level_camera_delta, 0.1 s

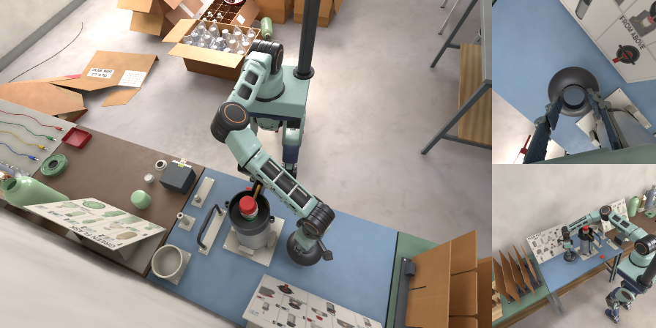R 128 957 216, 0 100 -1, -77 -1 -64, 59. Base. Camera 1071, -8 86 50, 100 9 0

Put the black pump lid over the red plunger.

R498449499501497500489 B500500500
